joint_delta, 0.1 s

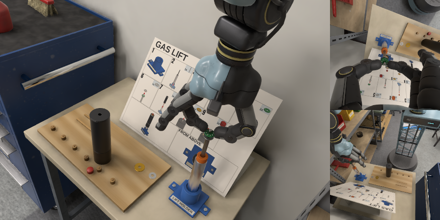R joints 46 50 34 79 -29 59 -117, 779 -341 1017, 2 2 -100, -35 94 1, 13, tips 0 -20 158, 30 96 176, 0 16 160, -30 95 176. Torso joints 562. Camera 414 -522 1393, 58 49 -65, 71 -69 11

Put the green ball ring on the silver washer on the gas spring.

R493504494495496506504487t500506497i500500500m500491495r500500500
